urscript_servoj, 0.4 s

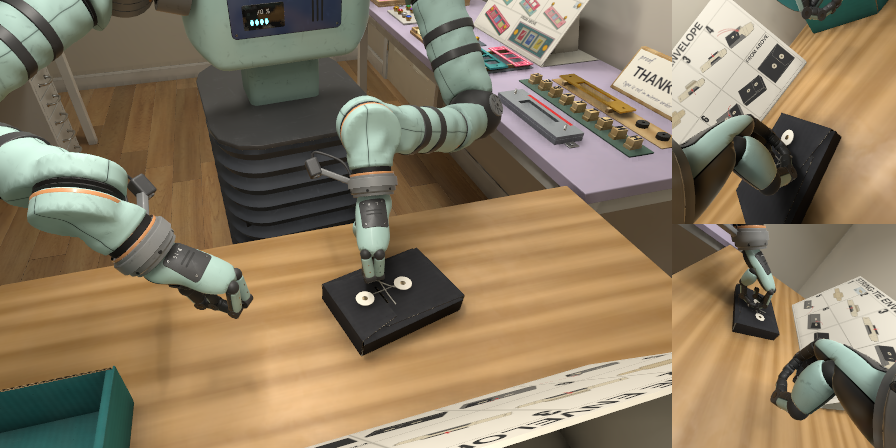R joints 52 62 -50 97 109 -62 -5, 506 -198 870, -9 6 -99, 53 85 0, 0, tips 14 33 90, 16 42 91, 5 37 57. L joints 42 18 -48 106 42 -105 85, 466 0 822, 1 0 -100, -98 21 -1, 0, tips 14 -34 90, 16 -41 92, 6 -36 57. Torso joints 238. Base. Camera 889 -181 1290, -74 24 -63, 32 95 -2
servoj([0.9100, 1.0878, -0.8691, 1.6953, 1.8961, -1.0823, -0.0796]) # right
rq_move(255) # right
set_thumb([0.014, 0.033, 0.090]) # right
set_index([0.016, 0.042, 0.091]) # right
set_middle([0.005, 0.037, 0.057]) # right
servoj([0.7311, 0.3114, -0.8409, 1.8464, 0.7413, -1.8390, 1.4811]) # left
rq_move(255) # left
set_thumb([0.014, -0.034, 0.090]) # left
set_index([0.016, -0.041, 0.092]) # left
set_middle([0.006, -0.036, 0.057]) # left
set_torso([0.238])
set_base([0.000, 0.000, 0.0000])

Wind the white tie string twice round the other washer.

servoj([0.9098, 1.0868, -0.8693, 1.6935, 1.8959, -1.0824, -0.0807]) # right
set_thumb([0.015, 0.035, 0.089]) # right
set_index([0.016, 0.041, 0.090]) # right
servoj([0.6174, 0.4151, -0.8308, 1.9999, 0.7364, -1.8482, 1.4765]) # left
set_thumb([0.015, -0.036, 0.089]) # left
set_index([0.017, -0.037, 0.089]) # left
set_middle([0.006, -0.037, 0.056]) # left
set_base([0.000, 0.000, -0.0001])
